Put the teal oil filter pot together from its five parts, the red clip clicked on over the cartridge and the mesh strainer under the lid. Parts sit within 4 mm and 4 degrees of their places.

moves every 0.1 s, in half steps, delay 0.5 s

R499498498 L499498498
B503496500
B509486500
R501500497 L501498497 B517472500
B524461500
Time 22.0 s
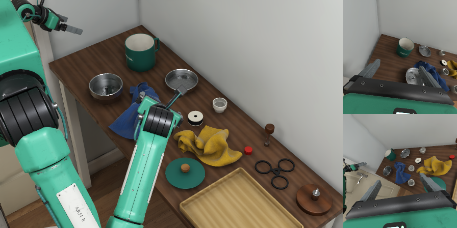C545 R490763519500553585587542473110e458783400 L406786649567562541559489420110e304787571

B529455500
B530453500
B526458500
B520467500
B513479500
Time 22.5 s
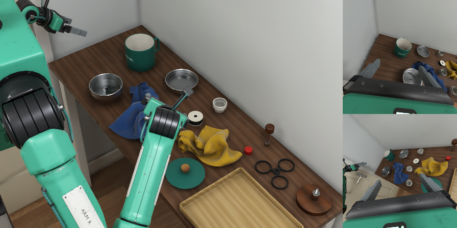C545 R496763515500554584587542473110e464783397 L413786645568562541558489420110e310787568

hold
hold
hold
hold
hold
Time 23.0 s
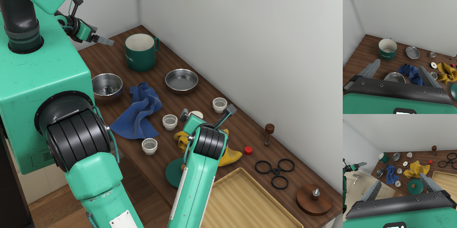C545 R521764501500553585586543473110e487783384 L438785631567562541559490420110e332787555

hold
hold
hold
hold
hold
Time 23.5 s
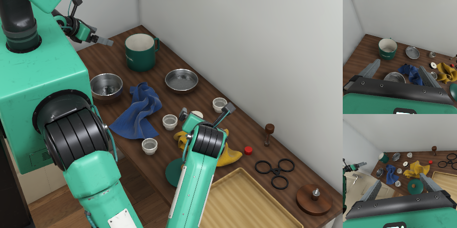C545 R520763501500554584587542473110e489783383 L436786631567562541559489420110e334787553

L495524491496500509460
L492554482491500519460
L488574475487502526460
L482584473485502530464
L481592472483500531500
